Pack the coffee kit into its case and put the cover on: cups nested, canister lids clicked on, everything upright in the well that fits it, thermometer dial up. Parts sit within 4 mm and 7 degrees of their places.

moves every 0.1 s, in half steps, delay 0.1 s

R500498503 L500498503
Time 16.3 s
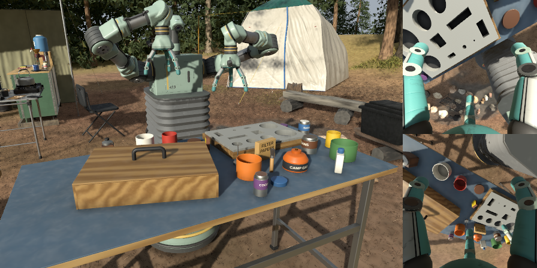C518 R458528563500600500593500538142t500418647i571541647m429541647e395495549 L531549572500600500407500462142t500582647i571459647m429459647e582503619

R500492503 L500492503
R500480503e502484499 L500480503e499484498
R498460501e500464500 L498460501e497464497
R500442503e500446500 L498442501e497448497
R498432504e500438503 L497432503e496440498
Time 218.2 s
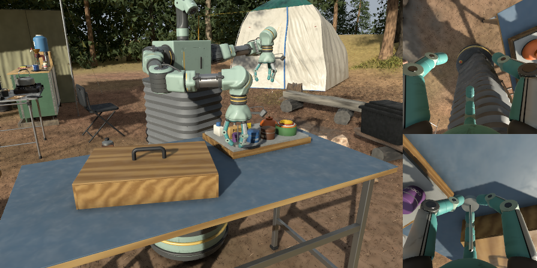C518 R532585496501600499439500421026t500480646i519511646m481511646e462528509 L591551660500600500549500413085t500551647i544474646m456475647e589510728

hold
hold
hold
R497488503509500495500 L485492476491500505500t500491500i493504500m507504500
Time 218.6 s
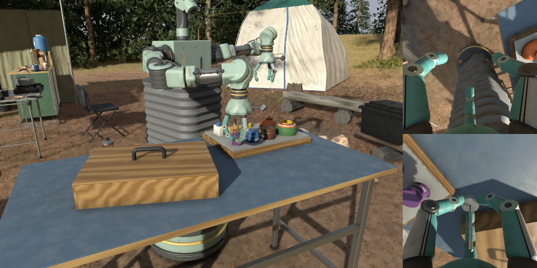C518 R532583496500600500439500421026t500480646i519511646m481511646e462527509 L591551659500600500549500413085t500551647i544474646m456475647e589510728

R497476503519498489500 L473488447479498510500t500488500i490506500m510506500
R495462504530496482500 L458484415469498516500t500488500i490506500m510506500
R494454508536494477500 L451482397463498519500t500488500i490506500m511506500
R493448517540494476500 L444482390460498521500t500498500i498501500m503501499
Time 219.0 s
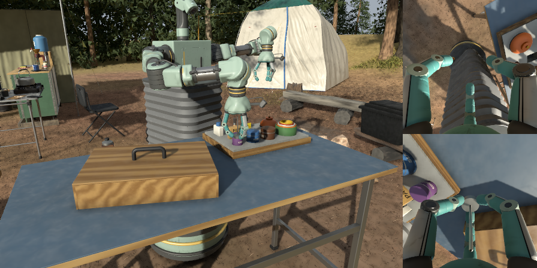C518 R532578497508599514441516421026t500480646i519511646m481511646e460527508 L586550648493599486550491414061t500538647i534480647m466481647e591509724

R493444522542494475500 L443482385456496522500t500493498i491505498m510505497
R495442531542494475500 L442482384456496522500t500497500i496503500m504502500
R493442535542494475500 L443482385454496524500t500493499i493504499m507504499e520502459
R493444538542494475500 L443482385456498522500t500499501i500500501m500500501
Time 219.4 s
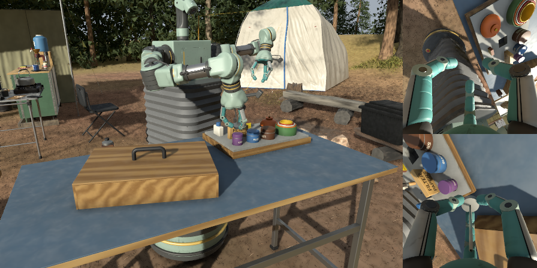C518 R532569502521590537448543426026t500480646i519511646m481511646e455527507 L576547627482591463554477419047t500532646i528484646m473484646e595509717

R494448536542494475500 L443482385456498522500t500497499i495503499m505503499
R493450535542494475500 L442482384456498522500t500502501i501499501m498499501
R496452535542494475500 L442482384454496524500
R494452536540494476500 L442484384454496524500
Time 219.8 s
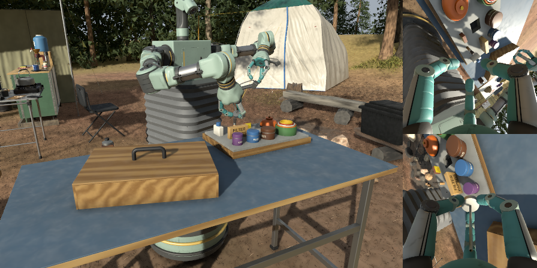C518 R532561508531577556457564436026t500480646i519511646m481511646e452529507 L568544609473578444558467425044t500531646i526485646m475485646e598510711

R494452536540494476500 L443484385456496522500
R494452536541494478500 L443484385456498522500e526534422
R494452536543494476500 L445484384456498522500
R494454536543494476500e504542510 L443484382456498522500
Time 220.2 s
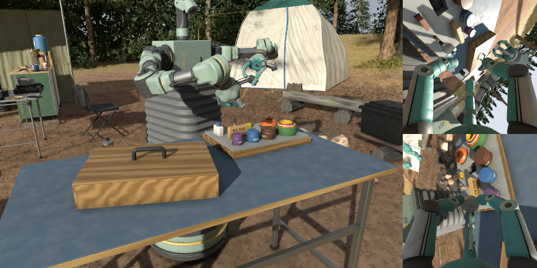C518 R531553514538557573469582452026t500480646i519511646m481511646e450533507 L559541589465558426564457436047t500532647i527484647m473484647e602515700

R496454538542494475500t500512495i484492492m516490491 L442484384456496522500
R496452538542494475500 L442484384456496522500
R497452539542494475500 L440486385456496522500
R497452539542494475500 L442486384456496522500
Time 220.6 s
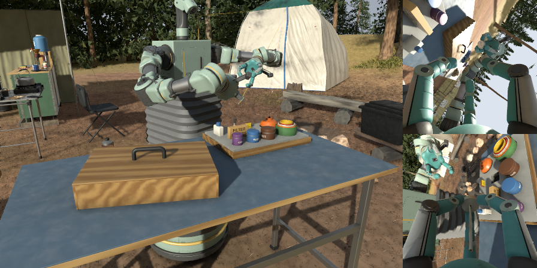C518 R531543521541528587485596476026t500480646i518511646m481511646e450542509 L548538566460530413572452450048t500532647i527484647m473484647e605530678

R497454539540494476500 L445486387456496522500
R497460534536496480500 L451488400462496520500
R498468528528496484500 L460490421468496515500
R497478518518498490500 L475492453
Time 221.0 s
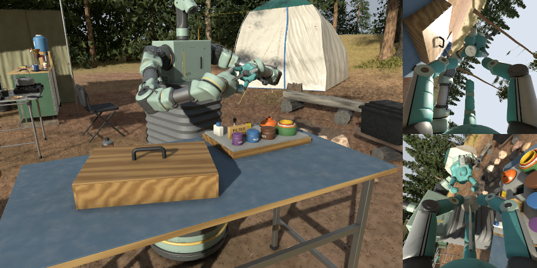C518 R531536527541504591497600497026t500480646i518511646m481511646e450550512 L540535548459505409578451462048t500532647i527484647m473484647e597552660

L487494479490498504500
hold
hold
L500498503
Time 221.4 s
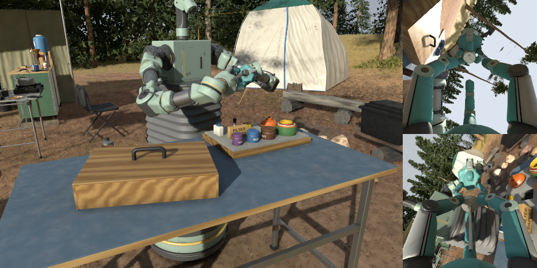C518 R531535528541500591500600500026t500480646i518511646m481511646e450551513 L538535545460500409579450465048t500532647i527484647m473484647e595557657

hold
hold
R500498506
R501498507
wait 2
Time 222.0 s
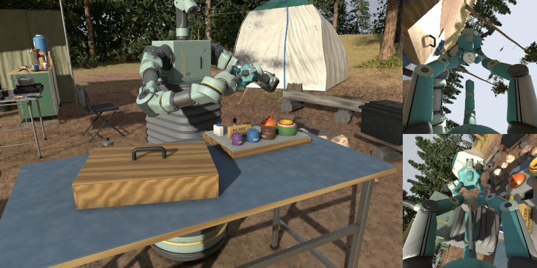C518 R531535528541500591499600500026t500480646i518511646m481511646e450552513 L538535545460500409579450465048t500532647i527484647m473484647e595557657

hold
L490498482
R498496504i485490492m516491492 L481500463498500501500
L474500448
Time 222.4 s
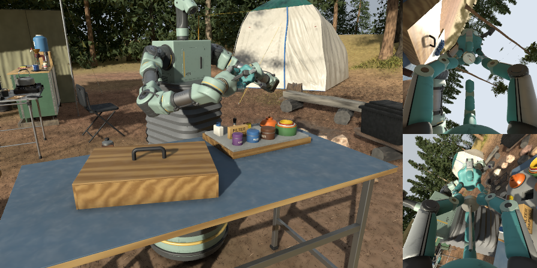C518 R531535528541500591499600500026t500480646i518511646m481511646e450552513 L537535542459500409579450465048t500532647i527484647m473484647e594557654

L474502448
L475500453
L479498460
L486496475
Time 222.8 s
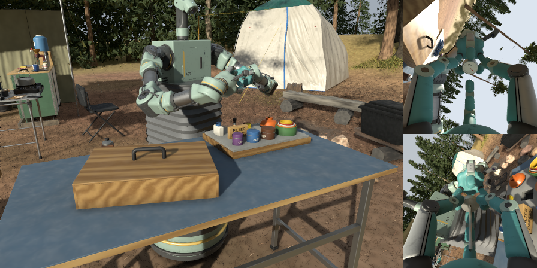C518 R531535528541500591499600501026t500480646i519511646m481511646e450552513 L533535533459500409579450465048t500532647i527484647m473484647e589560645

hold
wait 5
L500498506
hold
hold
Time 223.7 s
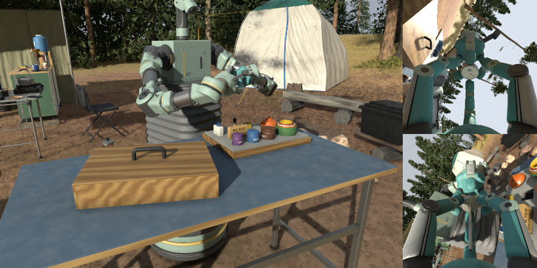C518 R531535528541500591499600500026t500480646i519511646m481511646e450552513 L532535532460500409579450465048t500532647i527484647m473484647e589560643

hold
Lt500495500i496503500m504502500
Lt500494500m505503500
Rt500512495i484492492 Lt500494500i495503500
Lt500494500i495503500m505503500
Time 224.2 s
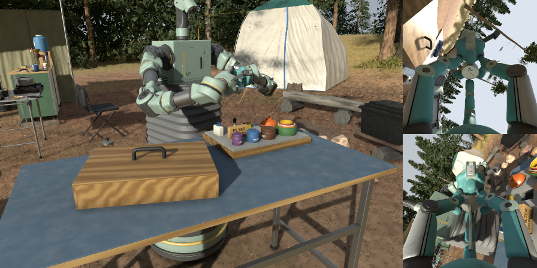C518 R531535528541500591499600500026t500480646i519511646m481511646e450552513 L532535532460500409580450465039t500527647i524486647m476486647e589560643

Lt500494500i495503500m505503500
Lt500494500i495503500m505503500
Lt500494500i495503500m501501500
Lt500500499i495503499
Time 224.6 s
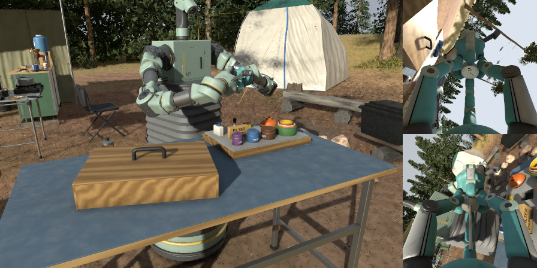C518 R531535528541500591499600500026t500480646i518511646m481511646e450552513 L532535532460500409579450465030t500522647i520489647m479488647e589560643

Lt500495498i495503498m506504497
Lt500491496i490506495m513508494
Lt500488495i489507494m515509493
Lm514508494
Li489506494
Lt500490496
Lm513508494
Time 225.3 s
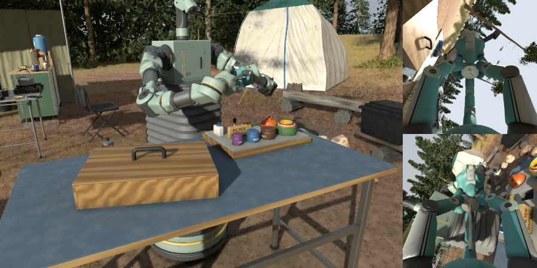C518 R531535528541500591499600500026t500480646i518511646m481511646e450552513 L532535532460500409580450465027t500521647i518490646m480488647e589560643

hold
Rt500509496i488493494m512493494
Rt500503499i496498498m504497498
Rt500499500i501500500m499500500
Rt500498500i502501500m498501500
Rt500497500i503501500m498501500
Rt500496500i503502500m497502500
Rt500492500i506504500m494504500
Rt500493500i505503500m495503500
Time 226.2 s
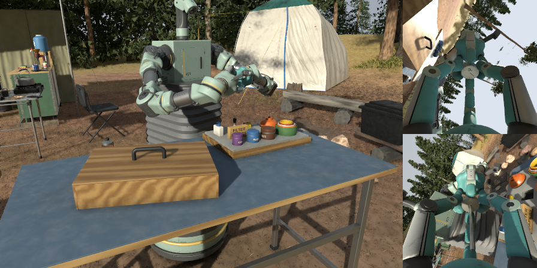C518 R531535528541500591499600501033t500476647i522513646m478513646e450552513 L532535532460500409580450465027t500521647i518490646m481488647e589560643

Rt500495500
hold
R497498500
R488498476
